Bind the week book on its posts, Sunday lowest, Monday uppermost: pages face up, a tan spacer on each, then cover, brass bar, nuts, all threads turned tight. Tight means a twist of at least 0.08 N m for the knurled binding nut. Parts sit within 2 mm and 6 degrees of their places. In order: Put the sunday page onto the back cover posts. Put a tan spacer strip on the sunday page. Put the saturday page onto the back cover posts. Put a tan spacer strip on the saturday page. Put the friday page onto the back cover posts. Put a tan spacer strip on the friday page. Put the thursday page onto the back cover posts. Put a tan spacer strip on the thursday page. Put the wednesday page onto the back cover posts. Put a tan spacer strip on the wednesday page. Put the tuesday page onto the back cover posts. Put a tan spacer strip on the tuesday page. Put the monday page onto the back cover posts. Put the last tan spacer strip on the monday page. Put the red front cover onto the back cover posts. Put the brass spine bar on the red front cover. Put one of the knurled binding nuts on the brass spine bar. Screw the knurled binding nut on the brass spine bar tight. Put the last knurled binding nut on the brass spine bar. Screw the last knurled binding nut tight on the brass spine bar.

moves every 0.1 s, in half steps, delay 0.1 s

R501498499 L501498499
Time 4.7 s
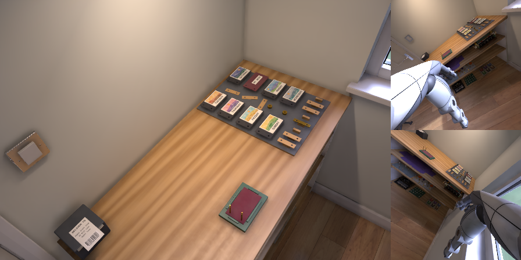C549 R735679375500600500420500559104t509490633i525612635m507613635r489613631e808696352 L663682289500600500580500441104t509510633i525388635m506387635r489387631e678676198

R501492499 L501492499
R501480499e499482501 L501478499e499482501
R501464499e500464500 L501462499e499464501
R504450499e497454503 L503452500e497454503
R504448499e493456504 L504450499e497456506
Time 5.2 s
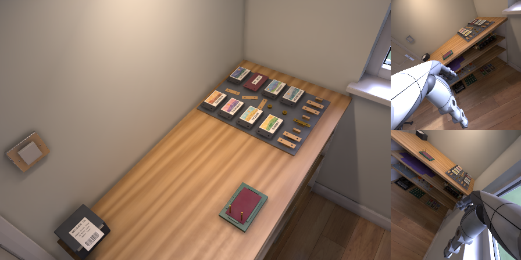C549 R735671375500600500420500559104t509490633i525612635m507613635r489613631e807690352 L663675289500600500580500441104t509510633i525388635m506387635r489387631e677670198

R501452499e496456504 L501452499e498456504
R501458499e500458500 L501458499e500458500
R501470499e509462495 L501470499e504462496
R501486499e509478495 L501486499e504478496
hold
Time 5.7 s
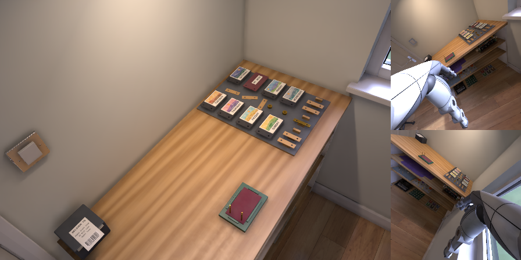C549 R735662375500600500420500559104t509490633i525612635m507613635r489613631e808680352 L663666289500600500580500441104t509510633i525388635m506387635r489387631e678660198

hold
hold
L503496500
hold
B502500500
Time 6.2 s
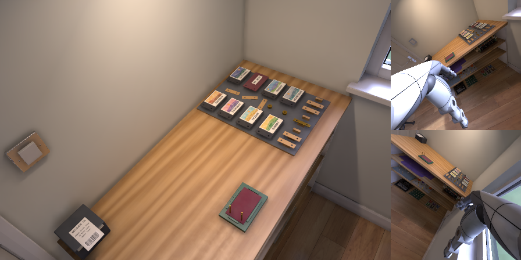C549 R735662375500600500420500559104t509490633i525612635m507613635r489613631e808680352 L663666289500600500580500441104t509510633i525388635m506387635r489387631e678660198

B506501501
B510501502
B514501504
B519502505
B523502505
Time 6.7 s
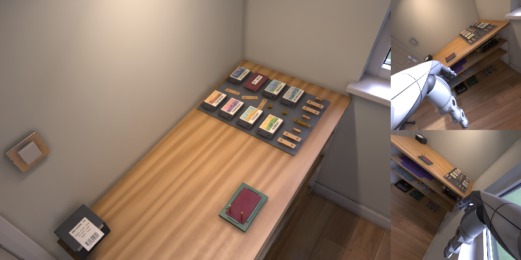C549 R728662377500600500419500558104t509490633i525612635m507613635r489613631e801680355 L657666291500600500581500441104t509510633i525388635m506387635r489387631e673660200

B527502505
B530503506
B534504507
B537504508
B540504509
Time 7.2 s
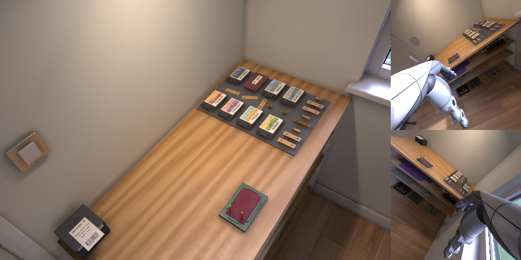C549 R710662384500600500417500557104t509490633i525612635m507613635r489613631e784680364 L642666296500600500582500443104t509510633i525388635m506387635r489387631e659660206

B543504510
B547505511
B550505511
B552505511
B554506512
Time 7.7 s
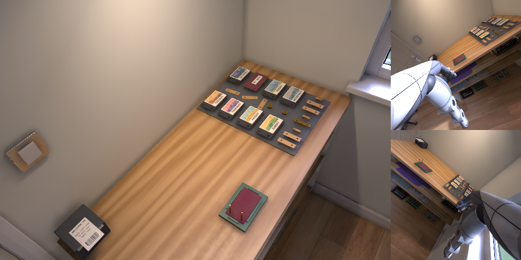C549 R679662395500600500415500553104t509490633i525612635m507613635r489613631e757680376 L614666304500600500585500447104t509510633i525388635m506387635r489387631e639660213

B556506512
B557506512
B558506513
B560506514
B561506513
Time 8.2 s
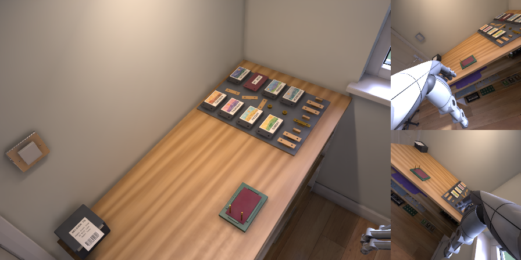C549 R648662403500600500413500549104t509490633i525612635m507613635r489613631e723680390 L588666310500600500587500451104t509510633i525388635m506387635r489387631e613660221

B562506513
B562507514
B562507514
B561506513
B560506513
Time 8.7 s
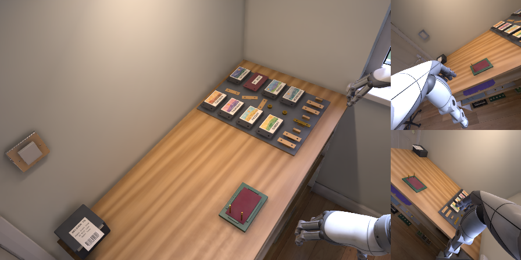C549 R610662412500600500410500544104t509490633i525612635m507613635r489613631e687680403 L555666316500600500590500455104t509510633i525388635m506387635r489387631e585660229

B559506513
B558506513
B557506513
B555506512
B554506511
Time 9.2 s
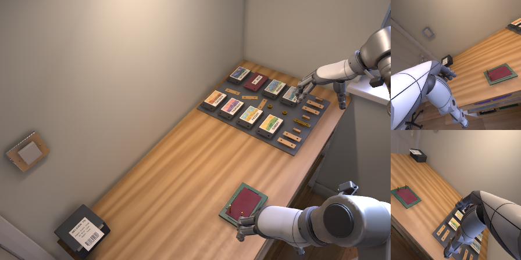C549 R575662419500600500408500540104t509490633i525612635m507613635r489613631e652680413 L525666320500600500592500460104t509510633i525388635m506387635r489387631e559660234

B551505511
B548505511
B545504510
B543504509
B539504509
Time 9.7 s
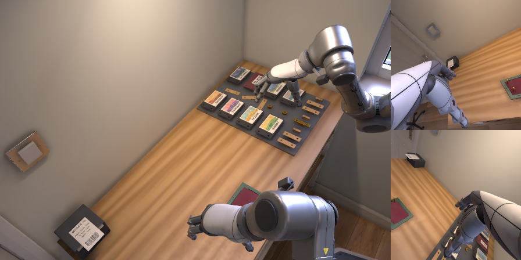C549 R546662423500600500407500536104t509490633i525612635m507613635r489613631e623680420 L500666322500600500593500464104t509510633i525388635m506387635r489387631e538660238

B536504508
B532503507
B529503506
B525502505
B521502505
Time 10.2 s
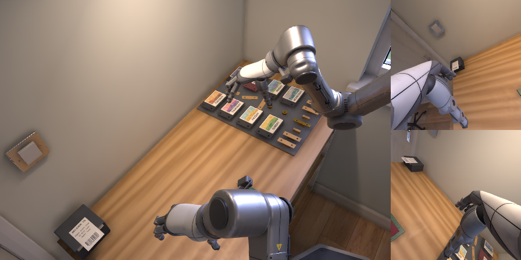C549 R526662425500600500406500534104t509490633i525612635m507613635r489613631e604680424 L482666323500600500594500466104t509510633i525388635m506387635r489387631e523660240

B517502504
B513501503
B508501502
B504501501
hold
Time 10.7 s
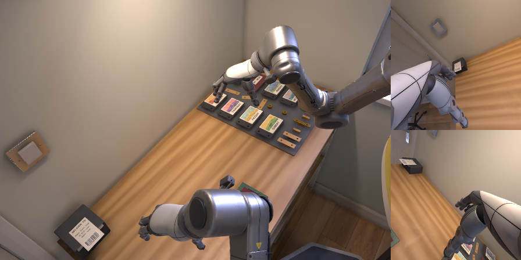C549 R520662426500600500406500533104t509490633i525612635m507613635r489613631e597680425 L477666323500600500594500467104t509510633i525388635m506387635r489387631e518660240

hold
hold
hold
hold
hold
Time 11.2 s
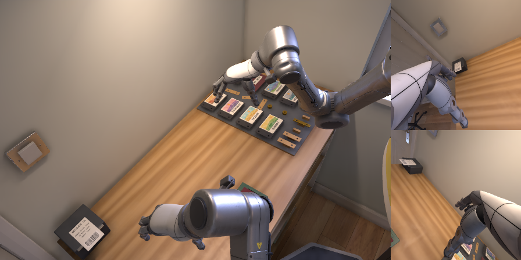C549 R520662426500600500406500533104t509490633i525612635m507613635r489613631e597680425 L477666323500600500594500467104t509510633i525388635m506387635r489387631e518660240

Rr500489501
Rr499455493
Ri501500500r499437468
Rr500448443
Rr500477450
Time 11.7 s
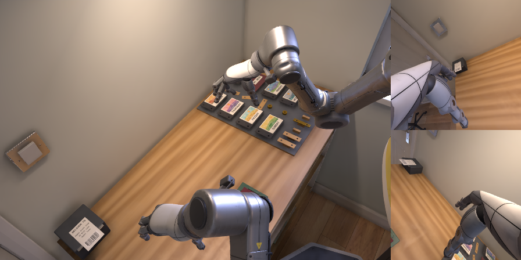C549 R520662426500600500406500533104t509490633i526612635m507613635r488543586e597680425 L477666323500600500594500467104t509510633i525388635m506387635r489387631e518660240

Rr501496474
hold
Rt500502501i500499500
R507508504500502500500t501506501i500496501m500496500 L500504506501506501500
R514524512500504500500t501509501i500493500m500493500 L497514517506518503500
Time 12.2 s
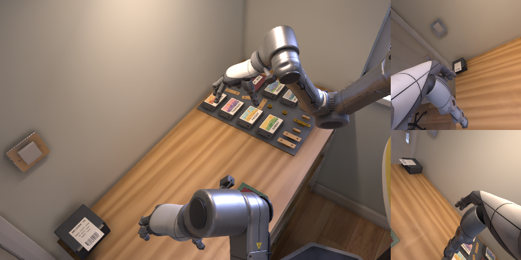C549 R521663426500600500406500534103t509492633i526610635m507612635r489543572e598680425 L477666323500600500594500465104t509510633i525388635m506387635r489387631e518660240

R523544522500506500500t502510500i500491500m500490500 L495524527508526503500
R532560531501508501500i500490500m500490500 L492530532513532505500
R537574536501510501500i500496500m500495500 L490534537514534503500
R543584539501512501500t500499499i500496500m500495500 L490534537514536503500
R544586544501514501500t500501500 L489534535514536506500
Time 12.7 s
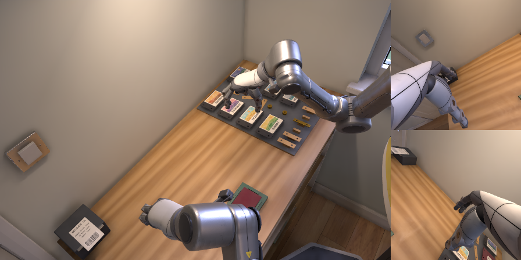C549 R529680434500600500409500541081t511502634i526599636m506600635r489543572e619685421 L474674333499599510580507440104t509510633i525388635m506387635r489387631e522661235

R544588544501514501500t500504500i500499500m500499500r501500499 L486534535514536506500
R544588544501514501500t501514500i500496500m500496499r501501497 L488532536515536505500
R547586544500514503500t500501500i500499500m500499500r500501500 L488532536515536505500
R551584545501514501500t500498500r500500501 L488534536514534503500
R551582545501512501500 L488534536513534505500
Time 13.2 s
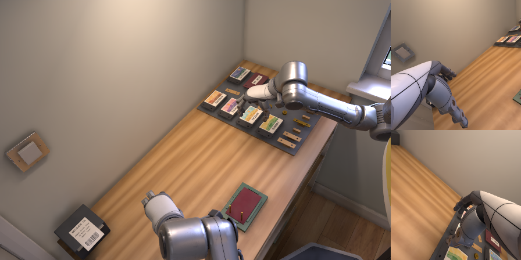C549 R542707448499600501416499554074t511506634i526596636m506597635r489543571e642685412 L470685344501597523552519417104t509510633i525388635m506387635r489387631e521659234

R557574545501512501500 L488538534514536506500
R567562547501514501500 L491540531515536505500
R567544541501512501500 L491546528514532503500
R560526531501508501500 L491554525511526503500
R545518521501506501500 L492570521507518502500
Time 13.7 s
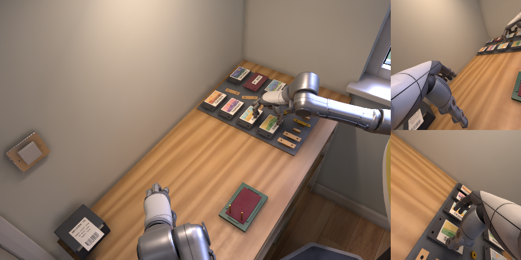C549 R557719458498600501421498561075t511506634i526596636m506597635r489543572e657682407 L467696352505595532527530409104t509510633i525388635m506387635r489387631e514655237

R525518512 L497586517
R513514505 L498590510
L500582503
L501566499
L501548499
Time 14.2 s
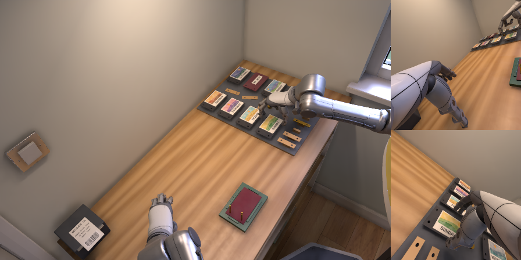C549 R560722460498600501422498562075t511506634i526596636m506597635r489543572e660681405 L466718355506594533524531408104t509510633i525388635m506387635r489387631e515660244

L501528499
L501510499
hold
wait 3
L503496497
hold
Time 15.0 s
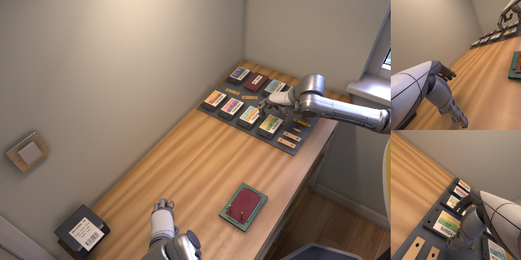C549 R560722460498600501422498562075t511506634i526596636m506597635r489543572e659681405 L466722355506594533524531408104t509510633i525388635m506387635r489387631e516661245

hold
hold
R500508500 L503498500
R496520501
R496526501500498500500
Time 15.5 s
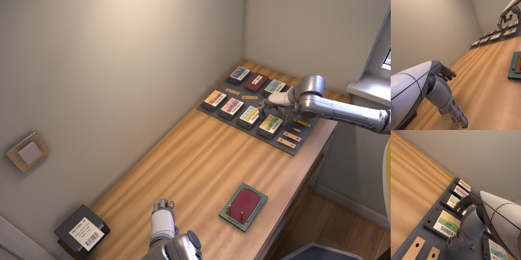C549 R560724460498600501422497562075t511506634i526596636m506597635r489543572e659682405 L466722354506594533524531408104t509510633i525388635m506387635r489387631e516661245

R497528500
R500524500
R501518499
R501510499
R501506499
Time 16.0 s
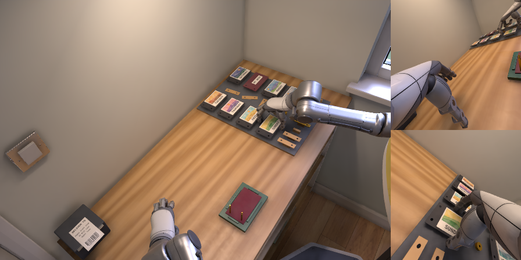C549 R559730460498600501421498561075t511506634i526596636m506597635r489543572e658682404 L466722354506594533524531408104t509510633i525388635m506387635r489387631e516661245

hold
R501500499
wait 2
Rt500501500i500499500m500498500
Rt501504500i500495500m500495500
hold
Rt501504500i500495500m500495500
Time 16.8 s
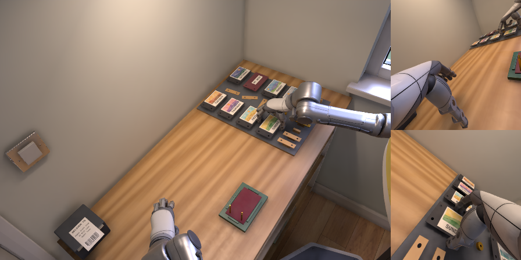C549 R559731460498600501421498561069t512508634i526593636m506593635r489543572e658682404 L466722354506594533524531408104t509510633i525388635m506387635r489387631e516661245

Rt500499500i500500499m500495500
Rt500503500i500499500m500499500r500500499
Rt500508500i500498500m500499500r500500497
Rt501509500
Rt500507500i500496500m500497499r500500497
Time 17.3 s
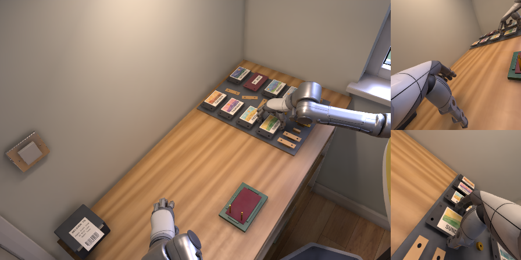C549 R559731460498600501421498561067t512509634i526592635m506592636r489543569e658682404 L466722354506594533524531408104t509510633i525388635m506387635r489387631e516661245

Rt500507500m500496499r500500497
Rt500506500r500500497
Rt500507500r500500497
hold
R501496499t500507500r500501498
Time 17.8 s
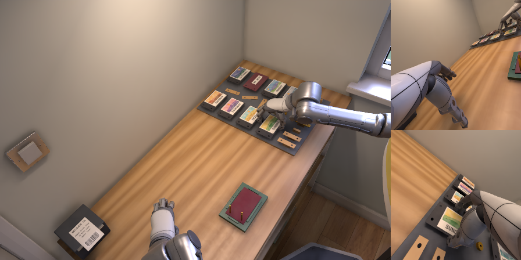C549 R559731460498600501421498561066t512509634i526591635m506592635r489543565e658682404 L466722354506594533524531408104t509510633i525388635m506387635r489387631e516661245

R501490499
R501482499
R501472499t500507500r500501499
R499464496
R489452488
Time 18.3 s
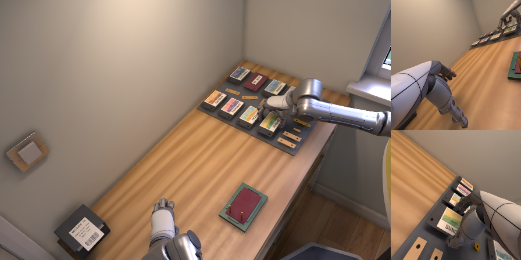C549 R559724460498600501421498561066t512509634i526591635m506592635r489545563e658682405 L466722354506594533524531408104t509510633i525388635m506387635r489387631e516661245

R475448477
R453460459
R435476443
R428486430
R430490426e434522477
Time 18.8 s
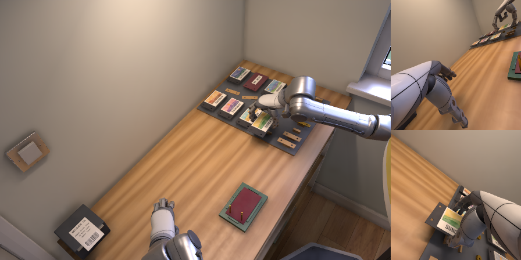C549 R545717448498600501421498562066t512509634i526591635m506592635r489545563e646687402 L466722355506594533524531408104t509510633i525388635m506387635r489387631e516661245

R434492422500498500500e448512500
R439492418e453508503
R446492414e456506506
R453492410e460504510
R464492407e466504502
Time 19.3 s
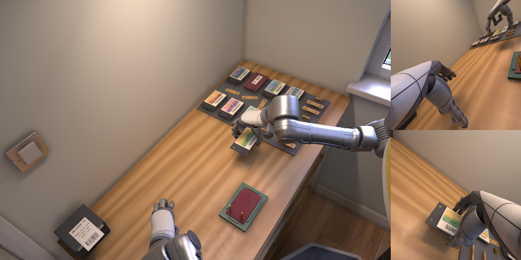C549 R529715425498600502421497561066t512509634i526591635m506592635r489545563e634689401 L466722354506594533524531408104t509510633i525388635m506387635r489387631e516661245

R476492402e470504498
R489492398e477502497
R503494398497498500500e484502501
R510494400e487502493
R513494403e483502494
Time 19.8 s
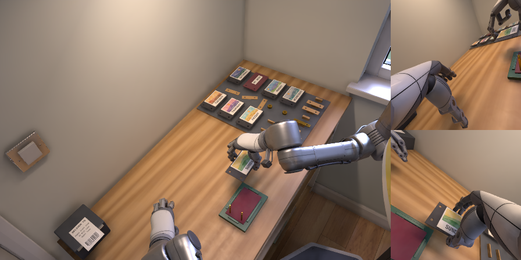C549 R526713398498600502421497561066t512509634i526591635m506592635r489545563e629690400 L466722354506594533524531408104t509510633i525388635m506387635r489387631e516661245

R511496413e480502497
R508504427e476502504
R502512446499498499500e479500501
R498520466e487500495
R496518482e490500501
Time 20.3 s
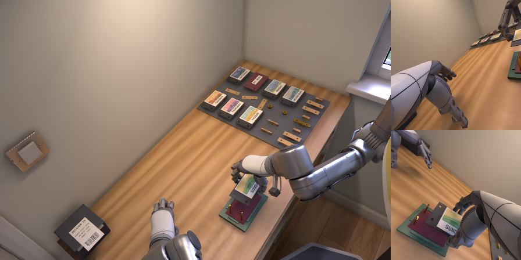C549 R527715380498600502420498560066t512509634i526591635m506592635r489545563e625690399 L466722354506594533524531408104t509510633i525388635m506387635r489387631e516661245

R499514490e488500511
R499510496e487498518
R499508499e487498518
Re491498511
hold
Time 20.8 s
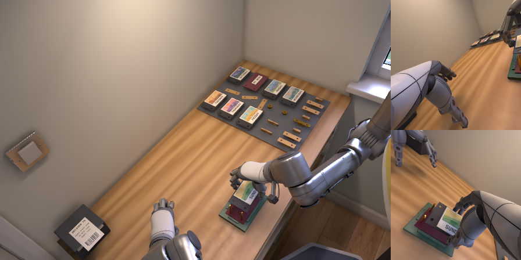C549 R526718378499600501420498560066t512509634i526591635m506592635r489545563e623690402 L466722354506594533524531408104t509510633i525388635m506387635r489387631e516661245

R503498500
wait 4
R503498503
hold
hold
hold
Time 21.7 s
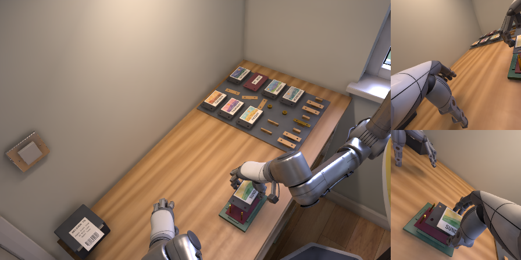C549 R526718378498600501420498560066t512509634i526591635m506592635r489545563e623690403 L466722354506594533524531408104t509510633i525388635m506387635r489387631e516661245

R501496499
R500492497
R500492497501502501500
R502494496501504501500
hold
R501498499
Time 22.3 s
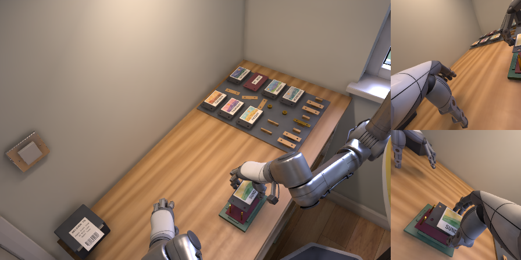C549 R526717378498600502421497561066t512509634i526591635m506592635r489545563e622690401 L466722354506594533524531408104t509510633i525388635m506387635r489387631e516661245

hold
hold
R499500496
R496500493
R493502490
R493502490
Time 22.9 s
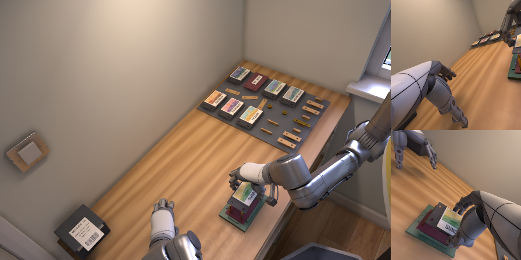C549 R524717376498600502421497561066t512509634i526591635m506592635r489545563e621690400 L466722354506594533524531408104t509510633i525388635m506387635r489387631e516661245

R496502493
R499502496
R501504499
R503504500
R501502499
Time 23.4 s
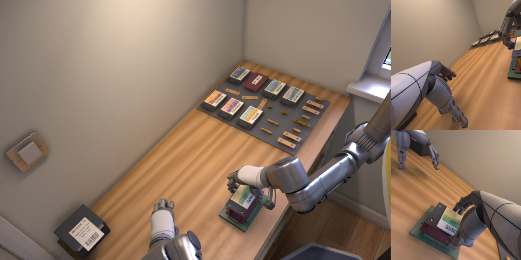C549 R523718375498600502421497561066t512509634i526591635m506592635r489545563e620690399 L466722354506594533524531408104t509510633i525388635m506387635r489387631e516661245

R500500497
R504500499
hold
R506500503
R503498506
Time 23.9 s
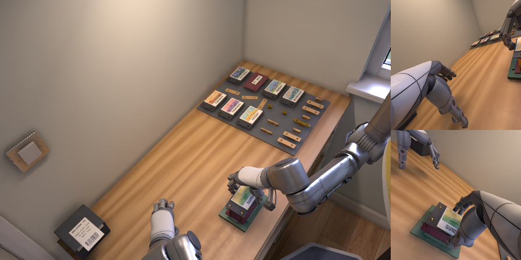C549 R524719375498600502421497561066t512509634i526591635m506592635r489545563e620690399 L466722354506594533524531408104t509510633i525388635m506387635r489387631e516661245

R500498506
R499500501
R500502500
R503502497
R504502499
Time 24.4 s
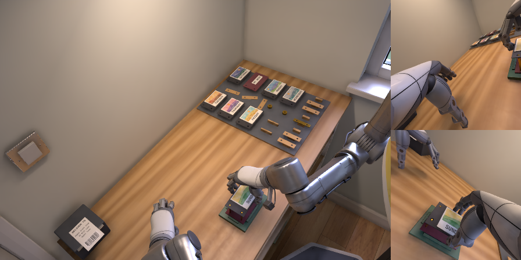C549 R523719375498600502421497561066t512509634i526591635m506592635r489545563e620690399 L466722354506594533524531408104t509510633i525388635m506387635r489387631e516661245

hold
L503498500
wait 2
R501498499
hold
R501500501
R501502504
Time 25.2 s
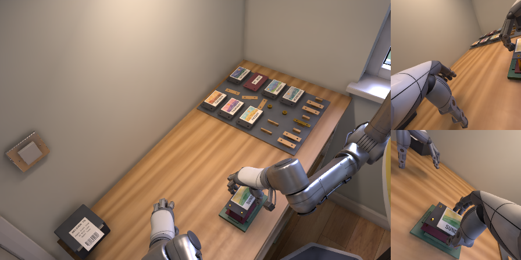C549 R523719375498600502421497561066t512509634i526591635m506592635r489545563e620690399 L466722354506594533524531408104t509510633i525388635m506387635r489387631e516661244

R503502503
R506500500
R504500499e494500505
R501500499
R500502500
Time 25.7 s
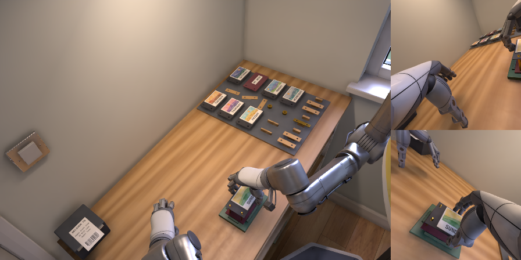C549 R524720375498600502421497561066t512509634i526591635m506592635r489545563e620690400 L466722354506594533524531408104t509510633i525388635m506387635r489387631e516661244

R501502501
R501502501
R503502500
R503502500
R503504500
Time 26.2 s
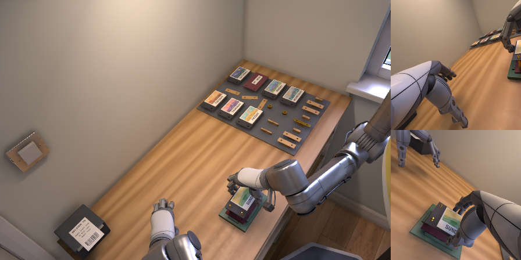C549 R523721375498600502421497561066t512509634i526591635m506592635r489545563e620690400 L466722354506594533524531408104t509510633i525388635m506387635r489387631e516661244

R503510500
R503516500
R501522501
R501524501
R504522502
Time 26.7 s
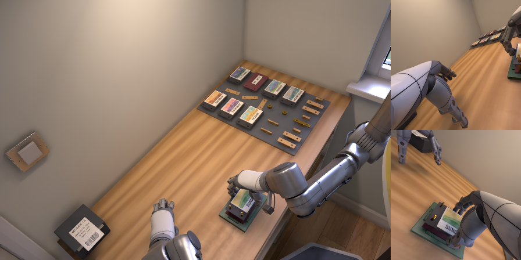C549 R523725375498600502421497561066t512509634i526591635m506592635r489545563e621690400 L466722354506594533524531408104t509510633i525388635m506387635r489387631e516661244

R503518500
R501514501
R501510501
hold
hold
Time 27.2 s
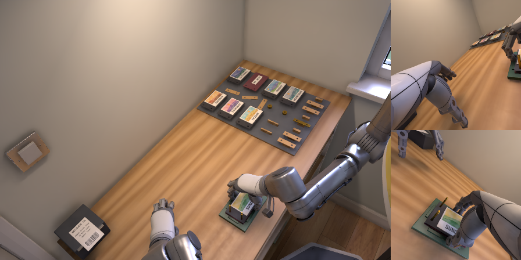C549 R523730375498600502421497561066t512509634i526591635m506592635r489545563e622690400 L466722354506594533524531408104t509510633i525388635m506387635r489387631e516661244

Rt500505500i499497500m500498500
R503498500t500502500i500499500m500499500
R503496500t500499500i500501500m500501500
R503494500
R501488501t500499500i500501500m500501500
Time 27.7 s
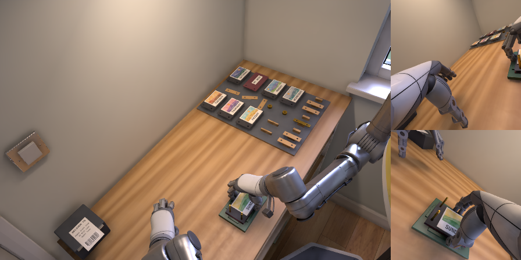C549 R524729375498600502421497561068t512508634i526592635m507593635r489545563e622690400 L466722354506594533524531408104t509510633i525388635m506387635r489387631e516661244

R501482501t500499500i500501500m500501500
R500474500t500497500i500503500m500503500e490498504
R501464501i500504500m500503500r500499502e487498504
R503446506t500499500r500499505e486500502
R507434516r500499506e486500505
